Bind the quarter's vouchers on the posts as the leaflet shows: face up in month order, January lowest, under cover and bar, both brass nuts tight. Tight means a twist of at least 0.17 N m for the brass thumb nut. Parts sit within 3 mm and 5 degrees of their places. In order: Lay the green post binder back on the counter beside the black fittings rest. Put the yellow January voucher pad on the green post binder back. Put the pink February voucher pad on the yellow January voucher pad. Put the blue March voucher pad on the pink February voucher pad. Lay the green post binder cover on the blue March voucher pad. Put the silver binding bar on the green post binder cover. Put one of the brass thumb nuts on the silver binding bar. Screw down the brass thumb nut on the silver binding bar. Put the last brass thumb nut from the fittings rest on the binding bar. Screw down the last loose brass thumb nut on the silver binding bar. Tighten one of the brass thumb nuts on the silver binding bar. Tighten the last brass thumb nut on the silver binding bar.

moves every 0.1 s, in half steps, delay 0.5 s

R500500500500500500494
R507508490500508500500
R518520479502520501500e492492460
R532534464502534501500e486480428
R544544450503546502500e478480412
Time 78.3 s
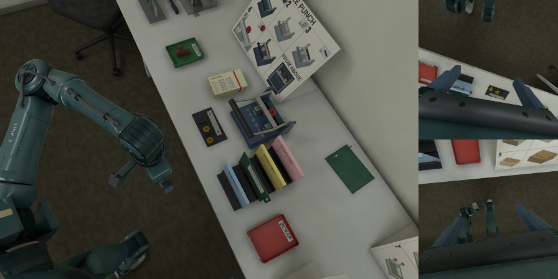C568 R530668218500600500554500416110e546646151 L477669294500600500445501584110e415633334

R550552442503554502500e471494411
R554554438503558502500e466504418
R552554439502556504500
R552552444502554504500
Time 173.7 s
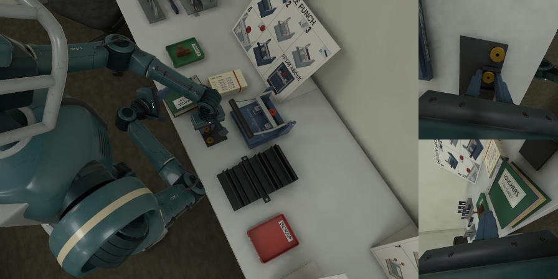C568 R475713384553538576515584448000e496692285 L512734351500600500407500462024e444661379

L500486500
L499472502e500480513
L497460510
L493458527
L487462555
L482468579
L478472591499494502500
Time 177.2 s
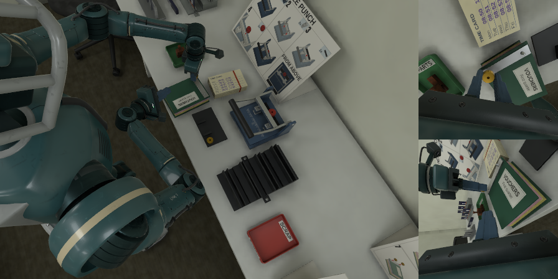C568 R475713384553538576515584448000e496692285 L500722403500600500472500404024e426652399

L500504503
L502504501
L501504498
L501506498
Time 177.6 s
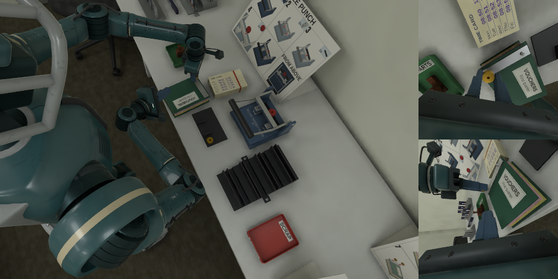C568 R475713384553538576515584448000e496692285 L500722402500600500472500404024e426652400

L501506498
hold
hold
R499514502 L500504500500544500504
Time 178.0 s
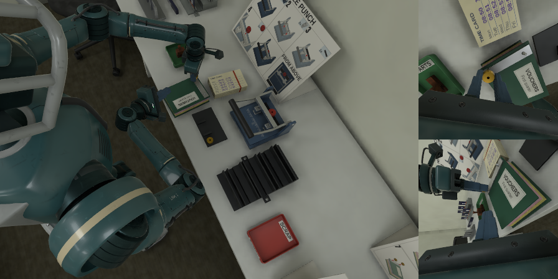C568 R475713384553538576515584448000e496692285 L500723403500600500472500404024e426653399

R496526505 L501504498500590500500
R496528505 L501504498500610500500e503494502
R496524505 L501504498499612502500
R498522503e495500506 L501504498499612502500
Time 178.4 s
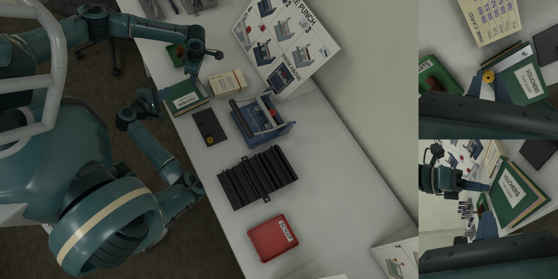C568 R475713384553538576515584448000e496692285 L500723403499600500472500404024e426653399

R498520503 L501504498499612502500
R499516504 L500504497499612502500e503490502
R499514502 L500504497499612502500
R499510502 L500504497499612502500
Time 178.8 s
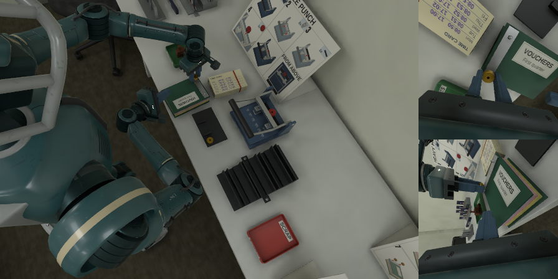C568 R474718385554537576515584448000e493692285 L500723403500600500415500447024e426652399

R499508502 L500504497499612502500
R499508502 L500504497499612502500e504492501
L498504496499612502500
R499510502 L498504496500612503500
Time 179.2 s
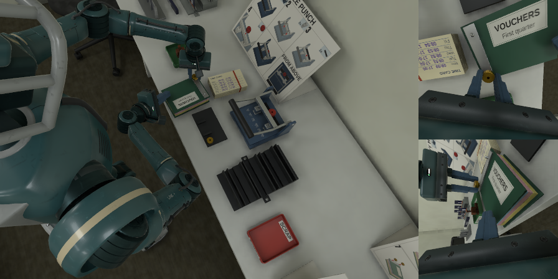C568 R474722386554537576515584448000e493693286 L500723403500600500404500526024e427650400

R499510502497500500500 L497504498500612503500
L497504498500612503500e504492501
L497502498500610503500
L497502498499610504500
